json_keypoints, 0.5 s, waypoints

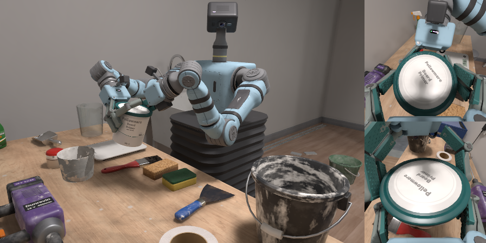R 530 106 185, -3 76 -65, 98 16 15, 98. L 526 103 227, 36 -76 -53, -92 -37 -10, 115. Camera 946 841 435, -62 -73 -28, -76 65 1
{"right": {"points": [533.0, 14.8, 262.4, 472.3, 96.9, 176.1, 587.5, 115.5, 193.2]}, "left": {"points": [482.2, 195.0, 291.3, 463.4, 78.3, 220.8, 587.8, 128.1, 233.7]}}

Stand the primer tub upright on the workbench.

{"right": {"points": [534.0, 14.2, 259.2, 479.5, 97.3, 173.6, 583.0, 113.8, 189.3]}, "left": {"points": [471.6, 212.5, 322.6, 461.6, 99.3, 253.5, 567.9, 141.7, 264.3]}}
